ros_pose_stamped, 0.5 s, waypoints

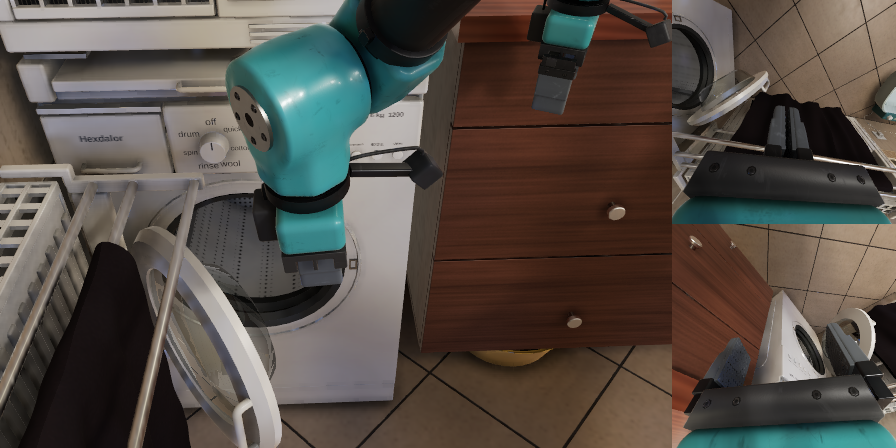R 510 -146 926, 0 0 -100, -15 99 0, 94. L 585 286 902, -3 -10 -99, -59 80 -6, 3. Camera 345 618 1309, 42 -63 -65, -83 -56 0
right_pose: {position: {x: 0.5097, y: -0.1462, z: 0.9260}, orientation: {x: -0.076, y: 0.997, z: 0.000, w: 0.000}}
right_gripper: {position: 0.0940}
left_pose: {position: {x: 0.5852, y: 0.2859, z: 0.9025}, orientation: {x: 0.312, y: -0.949, z: 0.044, w: 0.031}}
left_gripper: {position: 0.0034}

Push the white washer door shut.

right_pose: {position: {x: 0.5097, y: -0.1462, z: 0.9259}, orientation: {x: -0.076, y: 0.997, z: 0.000, w: 0.000}}
left_pose: {position: {x: 0.5944, y: 0.2814, z: 0.8510}, orientation: {x: 0.476, y: -0.875, z: 0.068, w: 0.055}}
left_gripper: {position: 0.0004}
